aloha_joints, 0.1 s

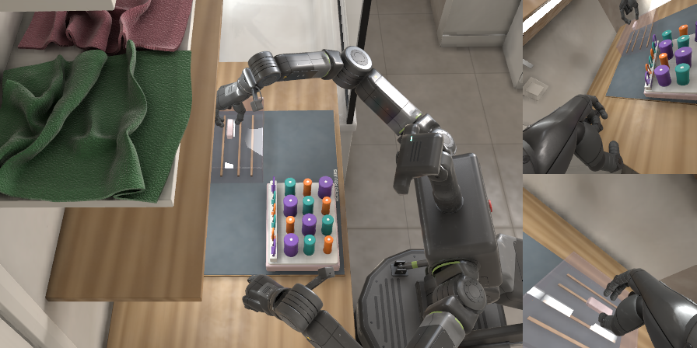R joints 136 42 -88 71 -96 83 -152, 683 -286 986, 0 0 -100, 100 1 0, 30, tips 15 24 124, 24 69 125, 6 70 125, -10 40 66, -21 39 59. L joints 136 53 -75 81 109 -91 -8, 565 272 1025, 0 0 -100, -71 71 0, 27, tips 16 -18 107, 16 -76 108, 6 -43 74, -10 -40 66, -21 -39 60. Torso joints 85. Base. Camera 533 781 2328, 3 -55 -83, -100 -2 -3
[2.375, 0.932, -1.312, 1.422, 1.903, -1.585, -0.145, 0.28, 0.016, -0.018, 0.107, 0.016, -0.076, 0.108, 0.006, -0.043, 0.074, -0.010, -0.040, 0.066, -0.021, -0.039, 0.060, 2.373, 0.739, -1.528, 1.239, -1.672, 1.444, -2.644, 0.31, 0.015, 0.024, 0.124, 0.024, 0.069, 0.125, 0.006, 0.070, 0.125, -0.010, 0.040, 0.066, -0.021, 0.039, 0.059, 0.085, 0.000, 0.000, 0.000]

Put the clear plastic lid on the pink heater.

[2.375, 0.932, -1.312, 1.421, 1.903, -1.585, -0.145, 0.29, 0.016, -0.017, 0.107, 0.016, -0.076, 0.108, 0.006, -0.044, 0.074, -0.010, -0.041, 0.065, -0.021, -0.039, 0.060, 2.361, 0.749, -1.530, 1.256, -1.678, 1.433, -2.635, 0.31, 0.015, 0.024, 0.125, 0.024, 0.069, 0.125, 0.006, 0.070, 0.125, -0.010, 0.041, 0.067, -0.022, 0.039, 0.059, 0.085, 0.000, 0.000, 0.000]
